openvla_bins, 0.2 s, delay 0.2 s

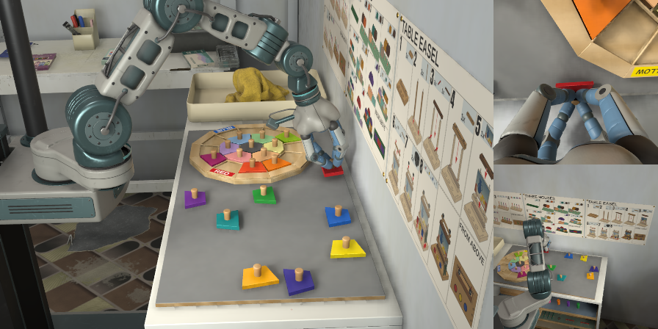R 197 -12 1330, 38 82 43, 68 -56 47, 9, tips 0 -13 157, 13 0 157, 0 14 158, -15 0 157. Base. Camera 655, -3 -89 -46

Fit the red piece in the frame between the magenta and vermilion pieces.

93 118 126 124 94 112 0 128 128 127 127 128 127 128 128 128 129 128 128 128 128 128
